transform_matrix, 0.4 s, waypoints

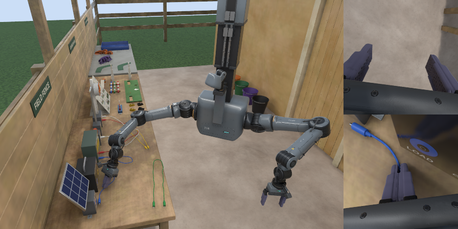R 642 -544 18, 52 -14 -84, -25 -97 0, 3. L 395 402 23, 14 -6 -99, 37 -92 11, 94. Base. Camera 1463 249 1127, -80 -34 -50, -39 92 0
right matrix: 0.812 -0.254 0.525 0.642 -0.211 -0.967 -0.142 -0.544 0.544 0.004 -0.839 0.018; gripper: 0.003
left matrix: 0.918 0.371 0.143 0.395 0.382 -0.922 -0.058 0.402 0.111 0.108 -0.988 0.023; gripper: 0.094
base: 0.000 0.000 0.000

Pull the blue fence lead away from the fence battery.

right matrix: 0.812 -0.254 0.525 0.637 -0.211 -0.967 -0.142 -0.540 0.544 0.004 -0.839 0.022; gripper: 0.000
